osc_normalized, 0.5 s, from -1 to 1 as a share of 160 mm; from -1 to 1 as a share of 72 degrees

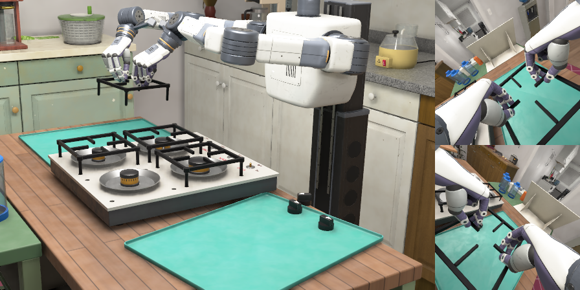R 533 -352 195, -3 17 -98, 90 43 4, 1, tips 19 36 124, 28 54 124, 8 49 123, -10 43 56, -22 42 51. L 511 -236 193, 3 -18 -98, -100 6 -5, 1, tips 16 -37 124, 24 -55 126, 6 -51 124, -10 -43 55, -22 -42 51. Base. Camera 1372 1611 628, -50 -81 -30, -85 52 1

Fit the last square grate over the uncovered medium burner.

[0.000, 0.000, 0.000, 0.000, 0.000, 0.000, 1.00, 0.000, 0.000, 0.000, 0.002, 0.005, 0.002, 0.005, 0.006, 0.007, 0.000, 0.000, 0.000, 0.000, 0.000, 0.000, 0.000, 0.000, 0.000, 0.000, 0.000, 0.000, 1.00, 0.000, 0.000, 0.000, 0.000, 0.000, 0.000, 0.000, 0.000, 0.000, 0.000, 0.000, 0.000, 0.000, 0.000, 0.000, 0.001, 0.805, -0.001]
